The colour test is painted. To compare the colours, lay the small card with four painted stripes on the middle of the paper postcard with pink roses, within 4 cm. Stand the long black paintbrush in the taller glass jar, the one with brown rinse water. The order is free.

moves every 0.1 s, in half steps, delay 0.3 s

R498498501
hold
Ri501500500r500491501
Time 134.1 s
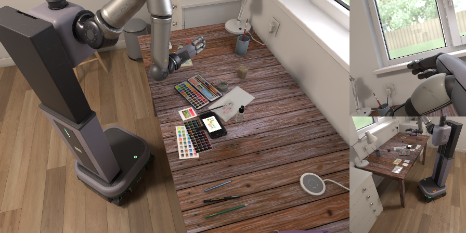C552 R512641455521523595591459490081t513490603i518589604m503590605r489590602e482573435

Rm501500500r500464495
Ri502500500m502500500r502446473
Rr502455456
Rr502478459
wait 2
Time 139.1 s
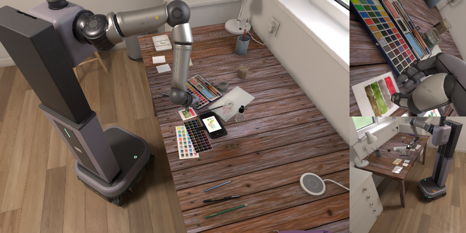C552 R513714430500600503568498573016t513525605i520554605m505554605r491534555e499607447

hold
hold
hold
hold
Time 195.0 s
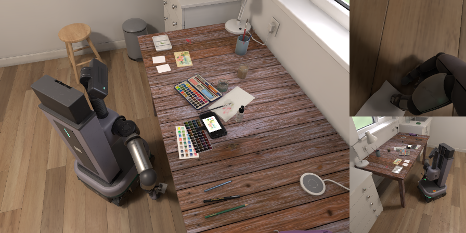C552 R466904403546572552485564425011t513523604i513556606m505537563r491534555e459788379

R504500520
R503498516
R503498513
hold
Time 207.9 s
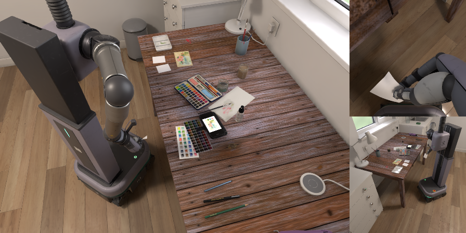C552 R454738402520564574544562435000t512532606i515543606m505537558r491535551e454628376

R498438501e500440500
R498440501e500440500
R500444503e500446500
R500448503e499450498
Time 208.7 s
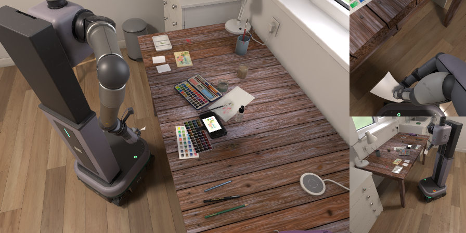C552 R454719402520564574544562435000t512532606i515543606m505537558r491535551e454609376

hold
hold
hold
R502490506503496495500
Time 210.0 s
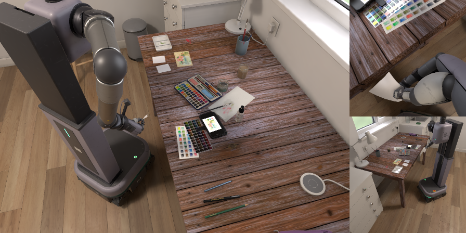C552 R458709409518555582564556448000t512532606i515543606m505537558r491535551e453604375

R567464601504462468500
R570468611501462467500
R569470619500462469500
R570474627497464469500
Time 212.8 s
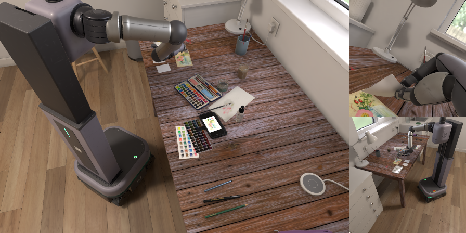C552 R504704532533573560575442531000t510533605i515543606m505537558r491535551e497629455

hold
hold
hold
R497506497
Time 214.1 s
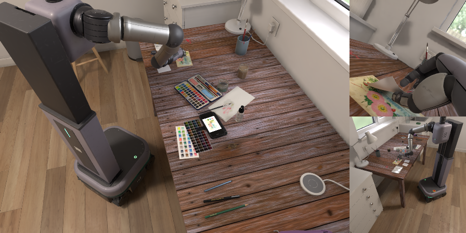C552 R504713531535573559573440531006t513526604i513553605m506537562r491534555e493636460

hold
hold
hold
hold
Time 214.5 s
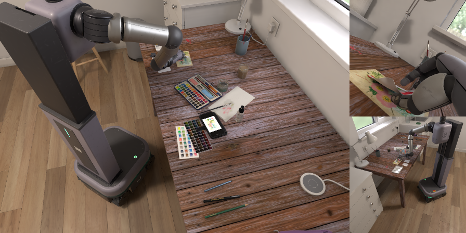C552 R503716531535573559573440531008t513525604i513553605m506537563r491534556e492638461

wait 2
R487494482t500491500i500509500
R476488465t500488500i500512500
R465476449
R462460443
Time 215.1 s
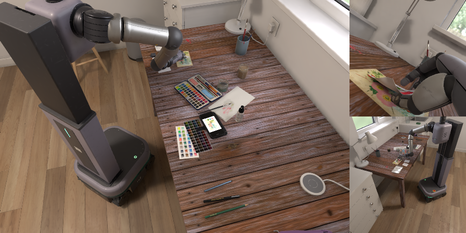C552 R503716531535573559573440531008t513525604i513553605m506537563r491534556e493639460

R465444449
R472432458
R479434468
R485440479
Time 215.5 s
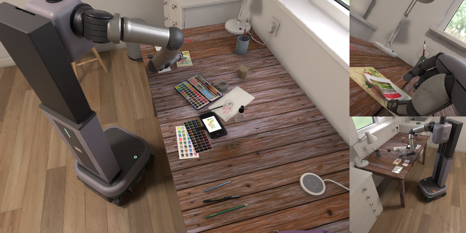C552 R499713524535573559573440531025t513514604i513565605m506537563r491534556e494637456

R490460488
hold
hold
R498496501
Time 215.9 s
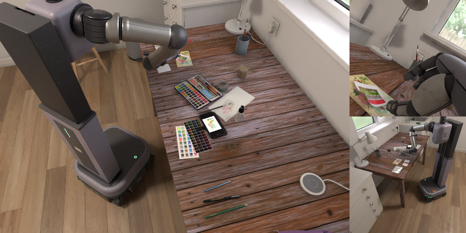C552 R495703518535573559574440531026t513513604i513565605m506537563r491534556e497631449

hold
hold
hold
R500500503502506506500t500504500i500496500
R501502504505512512500t500505500i500495500e497510497
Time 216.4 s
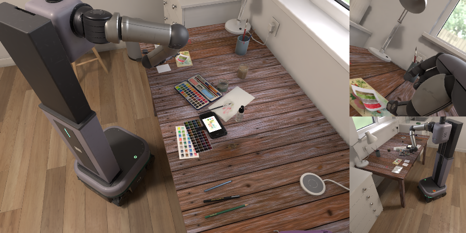C552 R495701517535573559573440531026t513513604i513565605m506537563r491534556e498629448

R505506509508520519500i500495500
R509508511509524526500t500501500i500498500
R514510517510528531500t500504500i500496499m500500498r500500498
R517512520510532533500t500499500i500499500m499500500r501500500
R518514524511532535500t500503500i500496500m500500499r500500499
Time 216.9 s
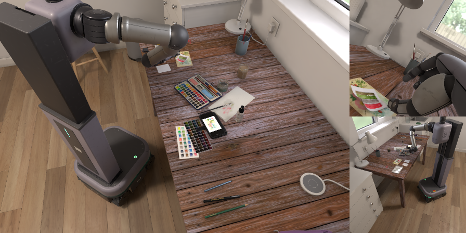C552 R495701518534573559578443526020t513517604i513561605m506537563r491534556e498630448

R518516527510534536500t500501500i500501500m500500501r500500501
R522518529510534536500t500504500i500497500m500500499r499500500
R522520529508532538500t500500501i500502500m500500501r500500501
R520522527507532536500t500499500
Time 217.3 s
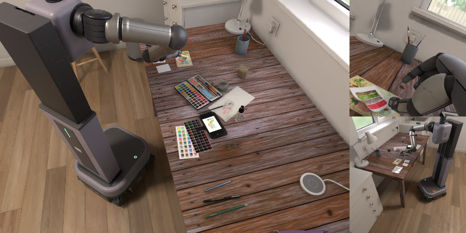C552 R498703521531576558590457509017t513518604i513559605m505537562r492534555e497631450

R518524527507532536500
R515526524506530535500
R511528519506528535500
R508526512503522529500
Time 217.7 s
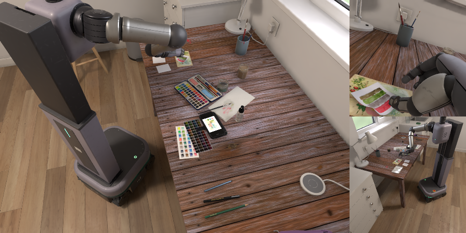C552 R501707525525579556597476490016t513520605i513559605m505537562r491534556e496632453

R505526506502516521500
R501528504
R498530501
R497532500
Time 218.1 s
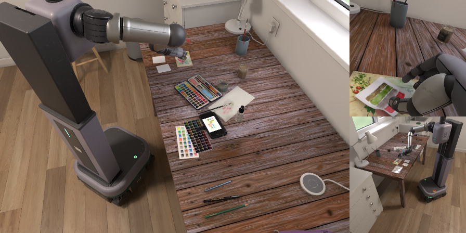C552 R504711529519581555597495475017t513519604i513560605m505537563r492534556e495633456

R499530498
R499522498
R497512500
hold
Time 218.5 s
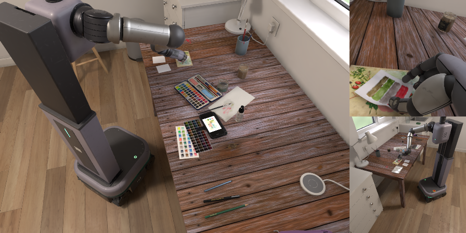C552 R504716529517582555596500471017t513519604i513560605m505537563r492534556e494635457

hold
Rt500501500i500499500
Rt500504500i500496500m500500498r500500498
R498500501i500496499m500500497
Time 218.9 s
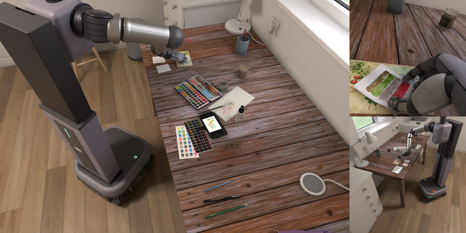C552 R504719529517582555596500471017t513519604i513560605m505537563r492534556e494637458

R498504501t500504499i500496499r500500497
R498506501t499502500m500500497
R498506501r500501498
R498506501t499499500i500501500m500500499r500501499
Rt499499500m500500501
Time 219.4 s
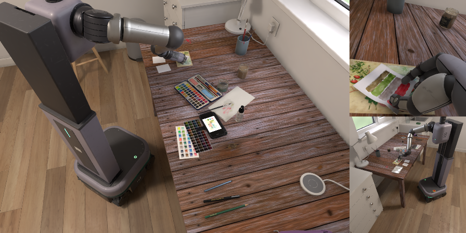C552 R504719529517582555596500471011t514523604i513556604m505537560r492534553e494637458

R498504501r500500501
R498492501m500500502e502502493
R498478501t499498501r500499502
R498454501i499501501
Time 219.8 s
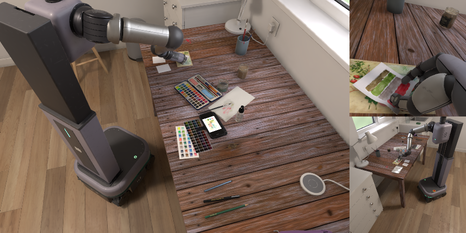C552 R504720529517582555596500471011t514523604i513556604m505537559r492535552e493637459

R500438500m500500501
R497446500t500497500i500502501m500500502r500500502
Ri500502500
hold
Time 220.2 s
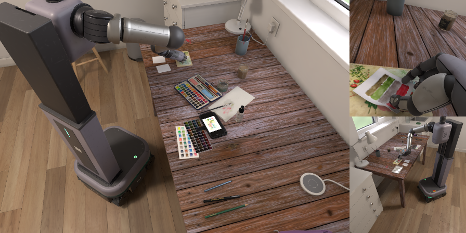C552 R504717529517582555596500471013t513522604i513557605m505537560r492534554e494636457

R498494501
hold
hold
hold
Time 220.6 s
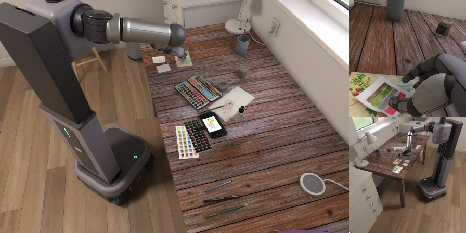C552 R504711529517582555596500471016t513519604i513559605m505537562r492534556e496633455

hold
Rt500499500i500501500
Rt500493501i500507501
Rt500483501i500518501
Rt500478500i500521500
Rt500478499i500522498
hold
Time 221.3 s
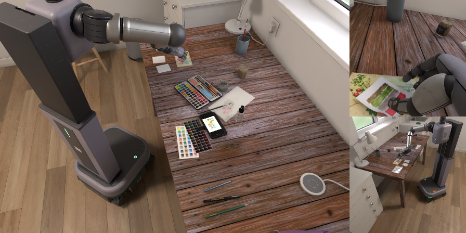C552 R504710529517582555596500471022t513515605i513564606m505537562r492534556e496633455

Rt500492498
hold
hold
Rt500499500
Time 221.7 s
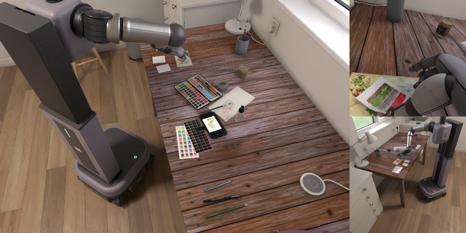C552 R504710529517582555596500471058t513492604i513588604m505537562r492534556e496633455

Rt500499500
R500498497500502500500t500506501i500493501
R502494487501508502500t500511498i500486495
R509488474503518503500t500512495i500485490
R520482446504528505500t500512489i500488487
R532478420502536506500t500511488i500491491
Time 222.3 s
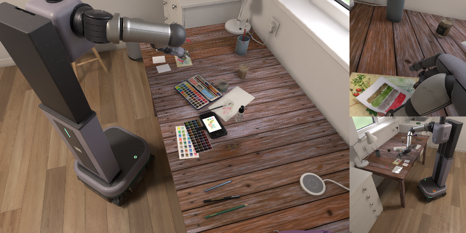C552 R504711529517582555596500471061t513489603i513588604m505537562r492534556e496633455

R543478396501540507500t501512491i501490496
R548480381498540507500t501511495i501490499
R550484374496536508500t501510498i502489500
R552486370495534507500t501511500i501495500
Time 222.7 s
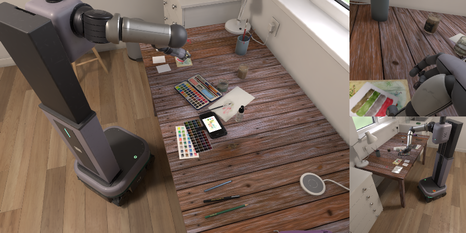C552 R507708522522581554591503459033t513507595i513569593m505537562r492534556e497631451

R552488370494532508500i501495500
R555490370492530506500t499497500i500498499m500500499r500500499
R555492370491528508500t500495500i500498500m500500501r500500499
R555496370489528509500t500500499r500501500
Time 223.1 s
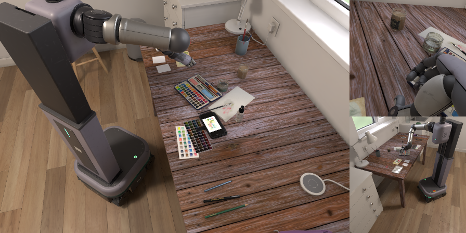C552 R515706502529583548581506441015t514519590i515557592m505537562r492534556e499627437

R555498370488528510500t501503500m500500501r500500501
R555500370488528513500t501504500
R555504370486528514500t500501500i500498500
R556508371484528516500t500501499i500497499m500500498r500500498
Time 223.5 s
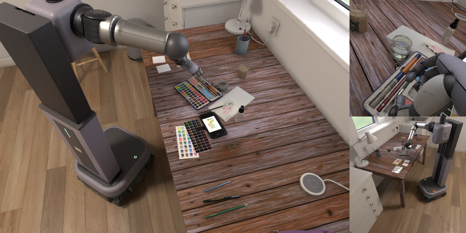C552 R525705481532586539570506429014t514519591i515555592m505537563r492534555e497622422

R556514374481528518500i500499499m500500499r500500499
R554520378481530521500t500502500i500501500
R547526395480530522500m500500501r500500501
R538530415479528525500
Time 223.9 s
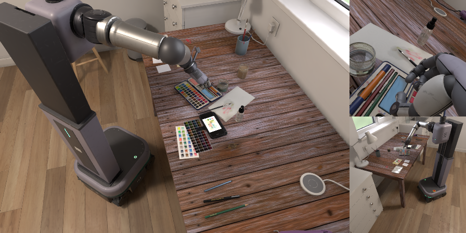C552 R534706460530591527557505418010t515523590i515553592m505537562r492534556e493619411

R528530443482522523500
R517526467487516519500
R510516484
hold
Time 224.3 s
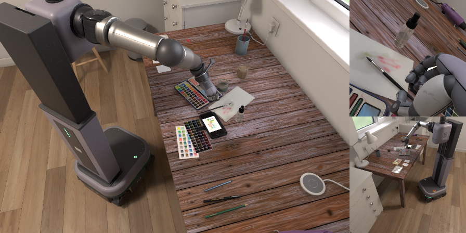C552 R542710442522597513543502410009t515524590i515554592m506537562r492534555e492619409

R500502497498502501500
hold
R498498501
hold
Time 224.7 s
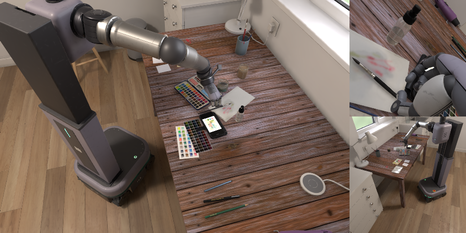C552 R544714437515599506537501407009t515524590i515554592m506537562r492534556e494620413

R498500501498500501500
R500510500498500504500
R502522499496500508500
R502532499496502511500
R502540499495500510500e507524530
R499540498e507522530
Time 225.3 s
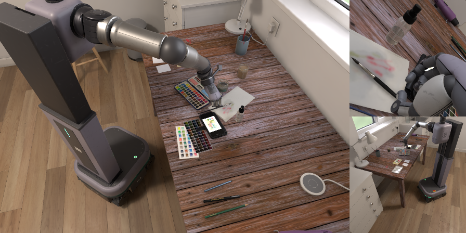C552 R544714437514599506536500407009t515524590i515554592m506537562r492534556e494620414

R497538500498500504500e504524523
R497526500e504514520
Re501510507
hold
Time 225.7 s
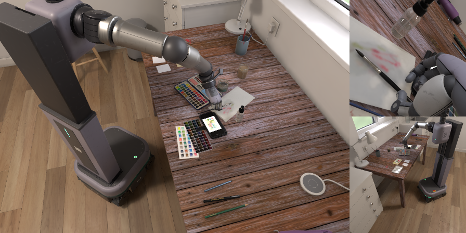C552 R545720437509600503536500407009t515524590i515554592m506537562r492534556e496623419

hold
hold
hold
R498498501
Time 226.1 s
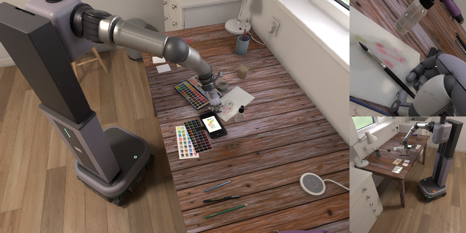C552 R544723437508600503536500407008t515525590i515554591m506537562r492534556e496625421

R498496501
hold
Rt500500501
hold
Ri500500501
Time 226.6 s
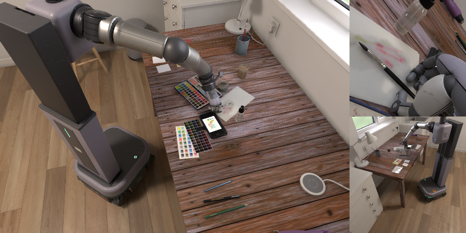C552 R544723437508600503536500407008t515525590i515554591m506537562r492534556e496625420

hold
Ri500499500
Rt500504500i501495500
Ri501494500
hold
Ri500494500
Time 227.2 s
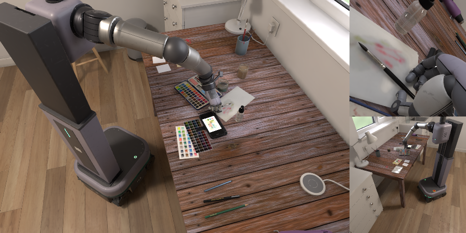C552 R544723437508600503536500407008t515525591i515554592m506537562r492534556e496625420

Rt500502499i500494499
Rt500503499
Rt500504500i501495499
Rt500500499i500499500
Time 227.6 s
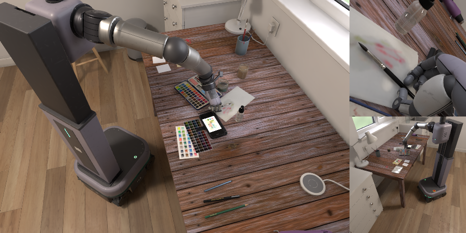C552 R544723437508600503536500407001t515528591i515547592m506537562r492534556e496625420

Rt500503498i501496498m500500499r500500499
Rt500504497i501495497m500500497r500500497
R500498500
R500494500m500500497
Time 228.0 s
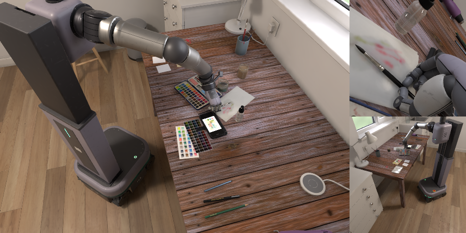C552 R544723437508600503536500407000t515530591i516544592m506537562r492534556e496625420

R498488501m500500497r500500498
R498480501t501504499r500500498
R497474500m500500497r500500498
R497466500
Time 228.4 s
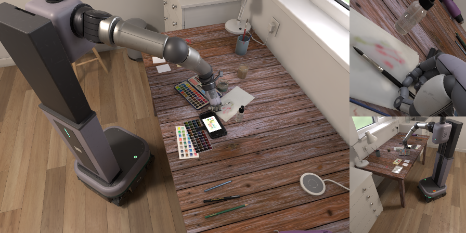C552 R545722437508600503536500407000t514530590i516544592m506537559r492534553e496625420

R500458500m500500497r500501498
R498456501
R498458501
R498470501
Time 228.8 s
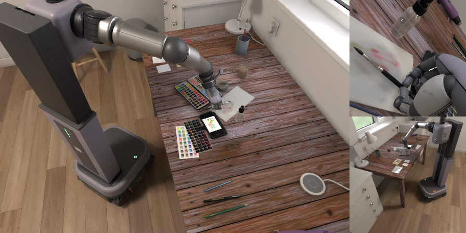C552 R544718437508600503536500407000t515530590i516544592m506537556r492534551e496623418

Rt500504498m500501500r500501499
hold
hold
hold
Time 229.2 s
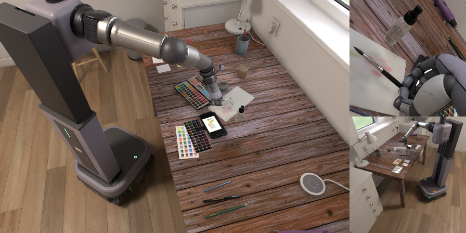C552 R544713437508600503536500407000t515530590i516544592m506537554r492535549e494620414

R501494504493494498500
R504490507486488496500
R509482516476480494500
R514478522471474493500
R519474529465470493500
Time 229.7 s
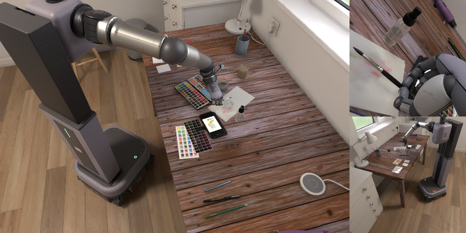C552 R545712437508600503536499407000t515530590i516544592m506538554r492536548e494620414

R523472533462466493500
R527470538462464493500
R529468541464464491500
R533468543464464491500
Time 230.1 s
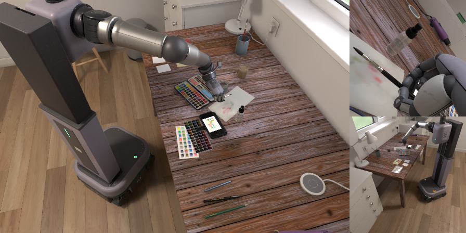C552 R547709439512599489548485413000t515530590i516544592m506538554r492536548e496621417

R535468544464464491500
R537466547465462493500
R540466550465462493500
R541466552465462493500
